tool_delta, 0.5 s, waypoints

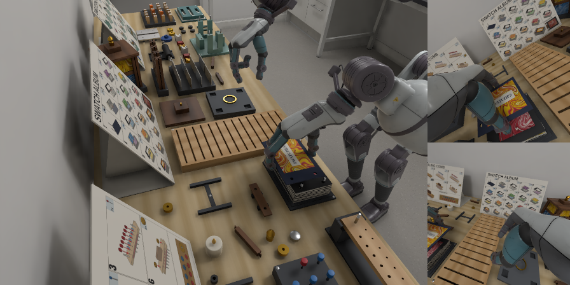R 107 477 831, 12 91 -41, -96 0 -28, 27, tips 21 25 153, 22 91 155, 9 54 93. L 197 548 551, -3 100 2, 96 3 29, 100, tips 20 3 154, 30 -117 155, 6 -118 155. Base. Camera 650, 0 67 74, 100 1 0

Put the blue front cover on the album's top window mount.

R500500500500500500501t500500500i500499500m500500500 L497533514499502500486t501477502i500516501m500508500 B500500500
